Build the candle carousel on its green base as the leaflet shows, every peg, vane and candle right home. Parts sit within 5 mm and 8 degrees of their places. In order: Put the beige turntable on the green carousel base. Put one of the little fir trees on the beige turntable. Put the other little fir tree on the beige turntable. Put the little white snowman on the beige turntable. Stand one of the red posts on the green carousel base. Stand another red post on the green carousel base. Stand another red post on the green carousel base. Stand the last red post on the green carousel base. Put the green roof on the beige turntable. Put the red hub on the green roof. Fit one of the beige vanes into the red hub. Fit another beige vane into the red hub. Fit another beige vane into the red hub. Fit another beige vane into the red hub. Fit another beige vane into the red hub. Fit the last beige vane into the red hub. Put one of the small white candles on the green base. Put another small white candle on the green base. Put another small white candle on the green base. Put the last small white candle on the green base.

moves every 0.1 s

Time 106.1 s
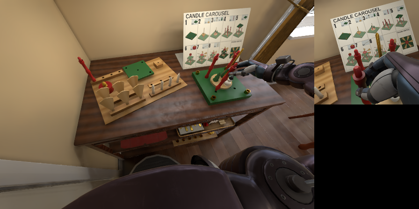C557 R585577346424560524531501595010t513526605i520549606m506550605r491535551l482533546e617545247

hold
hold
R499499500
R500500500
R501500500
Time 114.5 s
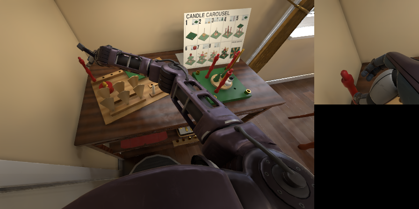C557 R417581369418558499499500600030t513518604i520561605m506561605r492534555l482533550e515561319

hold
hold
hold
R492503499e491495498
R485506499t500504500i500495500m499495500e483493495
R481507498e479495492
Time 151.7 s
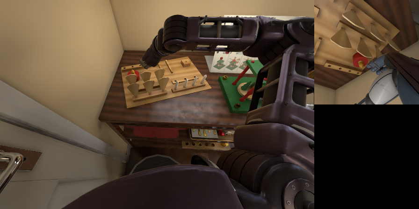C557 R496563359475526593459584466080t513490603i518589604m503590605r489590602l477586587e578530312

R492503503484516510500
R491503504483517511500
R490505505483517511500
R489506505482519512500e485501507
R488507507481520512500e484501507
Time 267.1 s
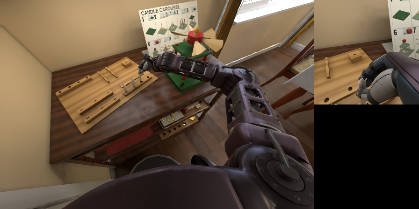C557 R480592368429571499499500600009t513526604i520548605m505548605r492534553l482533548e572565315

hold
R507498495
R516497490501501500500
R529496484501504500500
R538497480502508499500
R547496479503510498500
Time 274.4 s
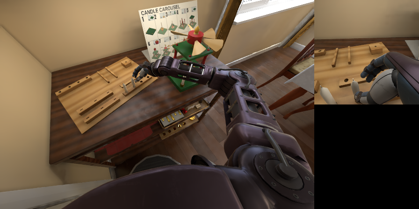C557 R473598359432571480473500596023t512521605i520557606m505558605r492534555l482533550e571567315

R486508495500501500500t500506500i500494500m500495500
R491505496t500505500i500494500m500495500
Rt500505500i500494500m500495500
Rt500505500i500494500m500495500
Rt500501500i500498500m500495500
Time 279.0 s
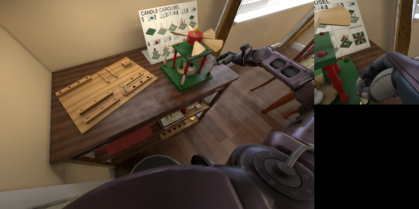C557 R584590380431570520530503595008t512528605i520549606m505548605r491534552l482533548e608553282

hold
hold
R499501499
R499502499
R499504500
R499505500
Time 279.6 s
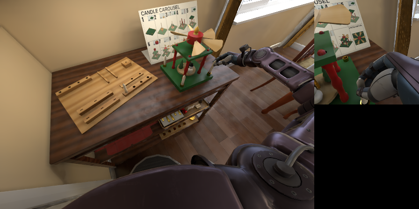C557 R584591380431570520530503595008t512528605i520549606m505548605r491534552l482533548e608553282

R499507499
R499507499
hold
R499501500
hold
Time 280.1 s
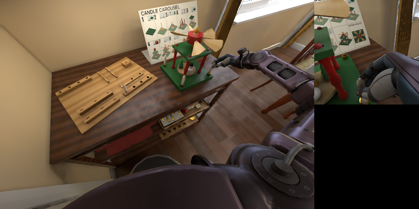C557 R584593380431570520530503595008t512528605i520549606m505548605r491534552l482533548e608554282

hold
R499502499
R499504499
R499506499
R499505499t501504499i500497499m500499500
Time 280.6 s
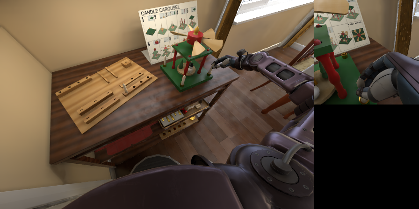C557 R584595380431570520530503595008t512528605i520549606m505548605r491534552l482533548e608554283

R499504499t500501500i500499500m500499500
R499501499t500499500i500501500m500501500
Rt500497500i499503500m500504500
Rt500495500i500505500m500506500
Rt500490499i499511499m500510500r500500501l500500501
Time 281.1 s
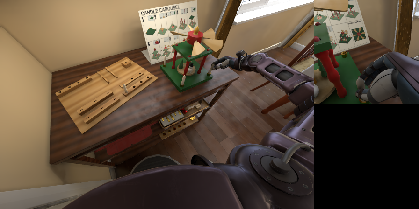C557 R584596380431570520530503595017t512524605i520553606m505552605r491534552l482533548e608555283

Rt500493499i500509499m500508500r500500502
Rt500497499i500505499l500500502
Rr500500502
Rm500501500
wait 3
R507494497
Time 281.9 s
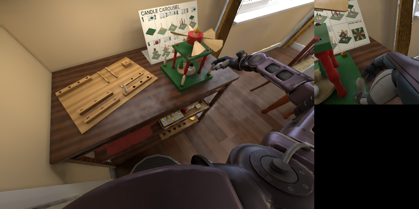C557 R584596380431570520530503595028t512519604i520560605m505559605r491534555l482533550e608555283

R515489494
R521483488
R519481481500499500500
R502481469498493499500
R481483459497486498500
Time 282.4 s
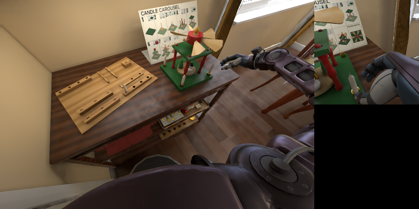C557 R590588370431571515525504597028t512519604i520560605m505560605r491534555l482533550e611551276

R463488456496481498500
R452493458495480499500
R445497463495481499500
R442498467496482499500
R440500471496482499500
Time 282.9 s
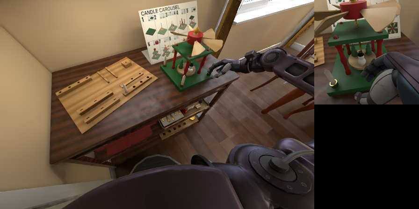C557 R566585351432573489495510599028t512519604i520560605m505560605r491534555l482533550e614546268

R438501474496483499500
R436502478497483499500
R435502481498484500500
R435503485499484501500
R434503489499485501500e483513536
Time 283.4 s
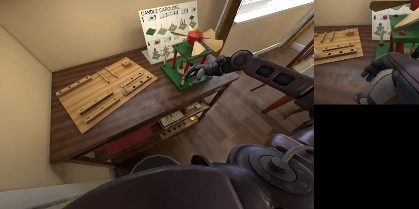C557 R535587341439572468467514594028t512519604i520560605m505560605r491534555l482533550e611551277

R434504493499485501500e477511542
R433504496500486501500e471514544
R433505500501487501500e464517546
R434506504501488502500e460516544
R434507510502488502500
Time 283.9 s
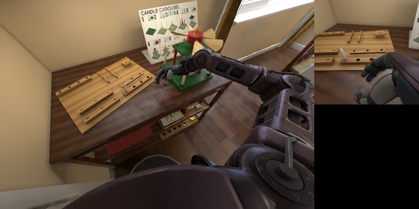C557 R503589340447571454446513583028t512519604i520560605m505560605r491534555l482533550e596558299

R435506514502488503500
R437507518503489503500
R439508521504490504500
R444509523505492505500
R451510522505493505500
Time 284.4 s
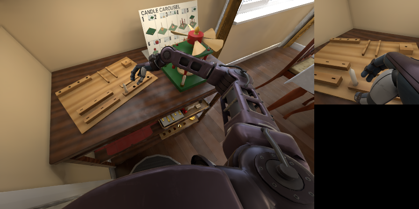C557 R474593350451571449431505572028t512519604i520560605m505560605r491534555l482533550e568566316

R463510514504495504500
R475509506503498503500
R488505501e491501502
hold
R500500500500500500500
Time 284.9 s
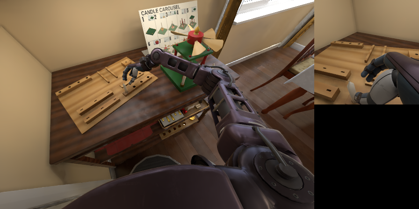C557 R465596353451571449429501570028t512519604i520560605m505560605r491534555l482533550e557568319

hold
hold
hold
R495503494501500500500
R490507489t500504500i500495500m500495500
R488509487
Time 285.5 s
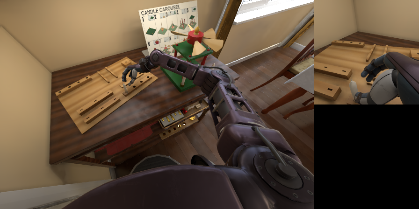C557 R463598351451571449429500570027t512520604i520559605m505559605r491534555l482533550e556569319

R489508488i500495500m500495500
R493505492t500503500i500495500m500495500
Rt500503500i500495500m500495500
Rt500503500i500495500m500495500
Rt500503500i500494500m500495500
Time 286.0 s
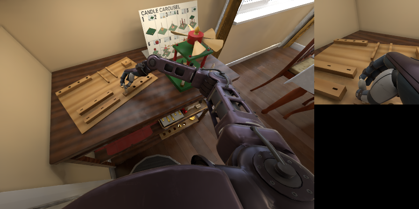C557 R460600348451571449428500570013t512525604i520551605m505550605r491534555l482533550e556571319

Rt500503500i500494500m500495500
Rt500502500i500494500m500495500
Ri499498499m500499499
Rt501504499r500500499l500500499
Rt501504499m500500499r500500498l500500498
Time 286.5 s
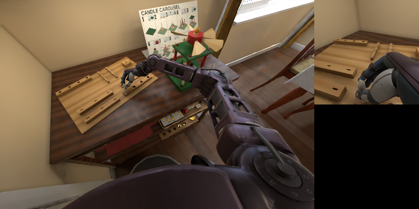C557 R460600348451571449429500570010t512525605i520547606m505547605r491534555l482533550e556571319

R500498499
R499491499
R499482499
R499471499
R501463498
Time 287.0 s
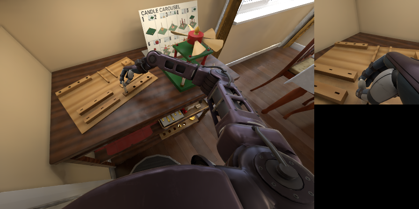C557 R460594348451571449429500570010t513525604i520548605m505548605r491534553l482533548e556568320

R502453496
R504448494e508470504
R507445490
R511446486
R516449481
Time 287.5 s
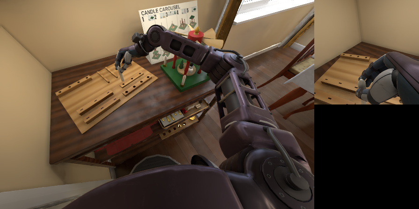C557 R463569345451571450429500570010t513525604i520548605m505548605r491534553l482533548e560554321

R520453477
R525458472
R528464468
R532469464e533481485
R533475462
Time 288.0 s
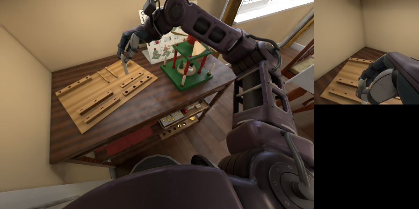C557 R476549331450571450429500570010t513525604i520548605m505548605r491534553l482533548e574544316

R535481460t499503499r500500499l501501499
R536487460
R536491460
R533494462
R526497470
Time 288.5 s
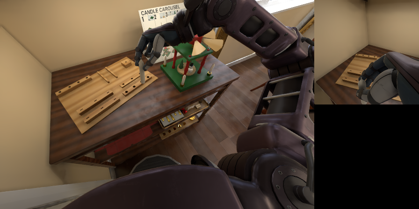C557 R494543312450571450429500570010t512525604i520548605m505548605r491534552l482534547e592541304

R518498479
R509499489
hold
hold
R498500500500500499500
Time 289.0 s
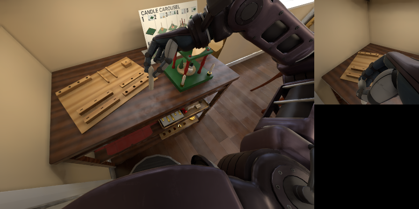C557 R499542306451571450429500570010t512525604i520548605m505548605r491534552l482534547e597541300

hold
R499500499
hold
B501498500
B502493500
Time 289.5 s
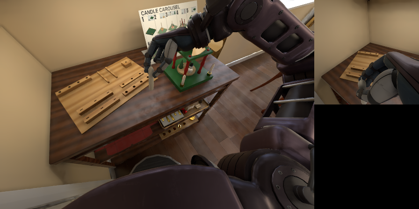C557 R499542306451571450429501570010t512525604i520548605m505548605r491534552l482534547e596541300

Rt501503499 B505486500
B508478500
B511470500
B513463500
B515457500
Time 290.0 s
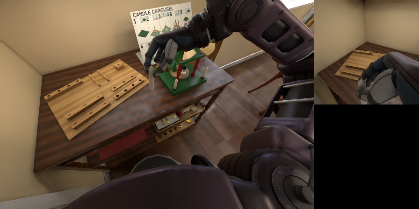C557 R499542306451571450429501570010t512525604i520548605m505548605r491534552l482534547e595541298

B518452500
B520447500
B521442500
B522439500
B523437500
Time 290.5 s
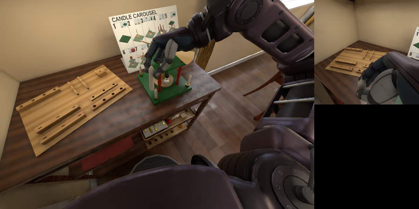C557 R499542306451571450429501570010t512525604i520548605m505548605r491534552l482534547e593541298

B523436500
B524434501
B524435501
B523436500
B521439500
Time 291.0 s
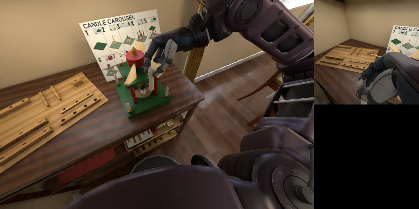C557 R499542306451571450429501570010t512525604i520548605m505548605r491534552l482534547e593541298

B521442500
B520447500
B518451500
B516456500
B513463500
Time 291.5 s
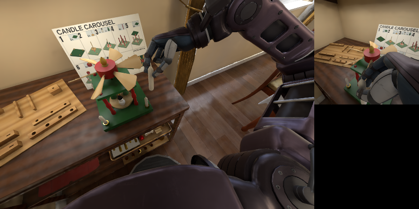C557 R498542306451571450429501570010t512525604i520548605m505548605r491534552l482534547e594541298

B511470500
B508477500
B505485500
B502493500
hold
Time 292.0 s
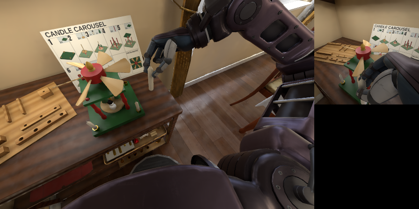C557 R498542306451571450429501570010t512525604i520548605m505548605r491534552l482534547e595541300

hold
hold
hold
hold
hold
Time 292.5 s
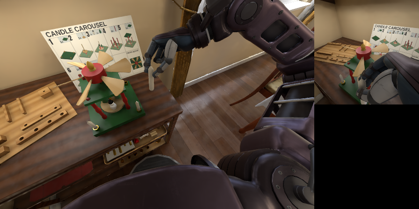C557 R499542306451571450429501570010t512525604i520548605m505548605r491534552l482534547e596541300

R498505508
R498512518
R496523532
R493532541
R488539548501501500500
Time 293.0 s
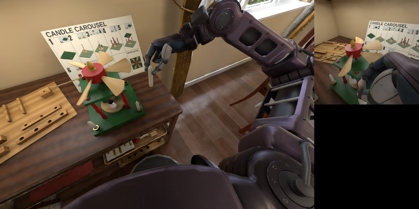C557 R497552320451571449429501570010t512525604i520548605m505548605r491534552l482534547e594546302

R483542551502501501500
R478543551502502500500
R473542549502502500500e471518520
R467541547502502499500
R462539545502503499500
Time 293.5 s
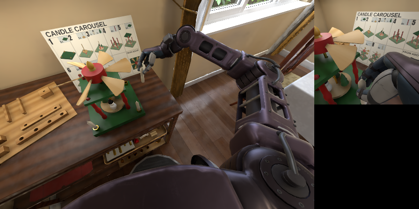C557 R485573345450572452430499571010t512525604i520548605m505548605r491534552l482534547e580556312

R456536540502503499500
R452533537502503498500
R451527529502503498500
R453521522
R462515513
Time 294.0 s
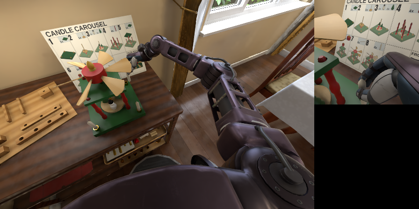C557 R463587360450574454432500573010t512525604i520548605m505548605r491534552l482534547e555562321

R473510507
R485504503
R494500501501501500500
hold
R499499499
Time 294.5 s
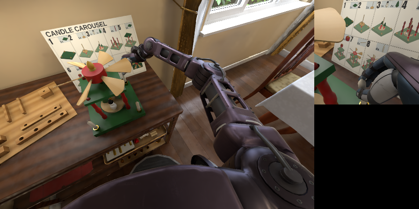C557 R458589362450574455433499574010t512525604i520548605m505548605r491534552l482534547e547564322

hold
hold
R500501498
R501503498
R501505498
R500506499e501500500
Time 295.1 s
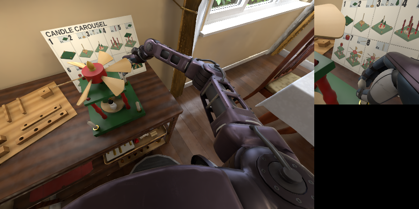C557 R458590362450574455433499574010t512525604i520548605m505548605r491534552l482534547e548564322

R499507499
R499507499
hold
R500502499
R500500499
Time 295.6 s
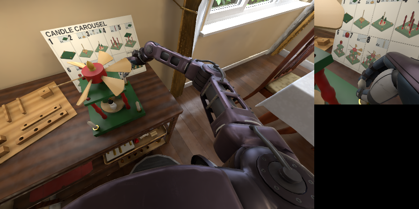C557 R458593362450574455433499574010t512525604i520548605m505548605r491534552l482534547e548565322

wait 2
R499501499
R499504499
R499505499
R500505499t501502500i500499500
R500503499t500501500m500499500
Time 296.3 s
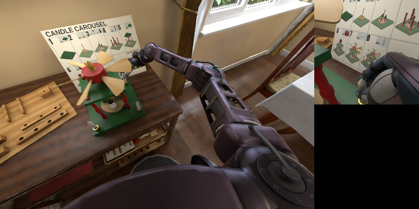C557 R458595361450574455433499574010t512525604i520548606m505548605r491534552l482534547e548566321

Rt500499500i500501500m500501500
Rt500497500i500503500m500504500
Rt500495500i500506500m500506500
Rt500492500i500511500m500511500r500500501l500500501
Rt500497500r500500502
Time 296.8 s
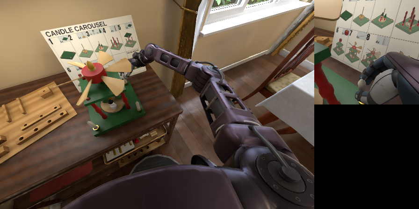C557 R458595362450574455433499574021t512520604i520554606m505554605r492534552l482534547e548566321

Rm500505500
Rr500500502l500500501
hold
R500499500
R505494504
R511488509l500499501
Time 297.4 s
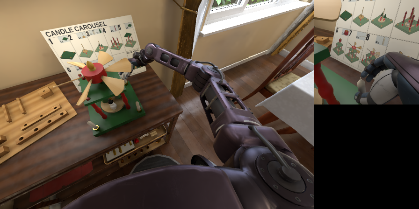C557 R459594362450574455433499574027t512519604i520560606m505559605r492534555l482534549e548566321

R518481513
R522476515
R526471515
R527468514
R528467514
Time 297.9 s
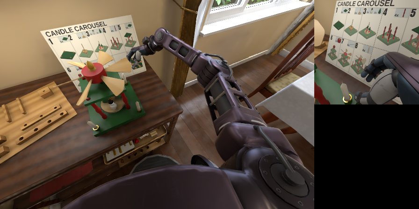C557 R471582370450574455433499574027t512519604i520560606m505559605r492534555l482533550e552560322

R527468513
R522473511
R516480507
R508489504
hold
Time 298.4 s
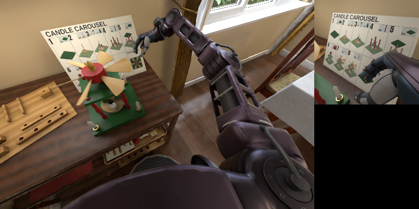C557 R481571375450574455433499574027t512519604i520560606m505559605r492534555l482533550e554554323

R499499499
hold
hold
hold
hold
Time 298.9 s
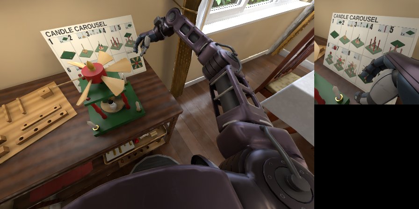C557 R481571375450574455433499574027t512519604i520560606m505559605r492534555l482533550e554553323

hold
hold
hold
hold
hold
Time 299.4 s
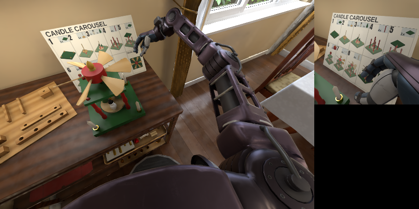C557 R481571375450574455433499574027t512519604i520560606m505559605r492534555l482533550e554553323

done
